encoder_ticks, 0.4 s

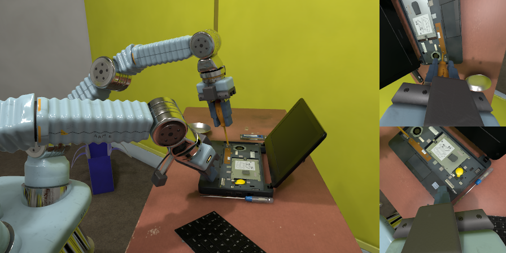R joints 9 32 33 82 -16 46 -34, 637 -53 40, 36 50 -78, 81 -58 1, 0. L joints -16 44 2 40 -23 89 -100, 661 137 105, 23 -3 -97, -88 41 -23, 25. Torso joints 246. Camera 666 -682 415, -11 92 -37, 99 12 -1
2146,2415,2422,2980,1864,2576,1667,0,1862,2543,2075,2501,1791,3057,911,25,246

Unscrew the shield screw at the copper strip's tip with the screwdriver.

2145,2418,2422,2979,1864,2578,1667,0,1828,2553,1978,2494,1863,3052,1553,0,246
